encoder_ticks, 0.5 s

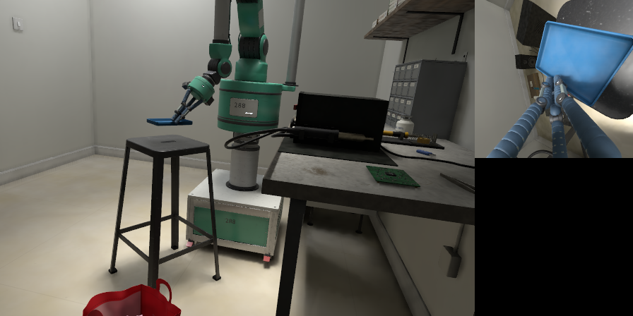R joints 10 28 24 132 29 -45 -148, 568 -194 753, 52 -43 -74, -84 -42 -34, 4. Torso joints 51. Camera 1762 312 938, -95 -19 -24, -22 97 8
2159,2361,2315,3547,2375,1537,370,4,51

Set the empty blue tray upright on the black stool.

2157,2429,2353,3505,2365,1486,379,0,51
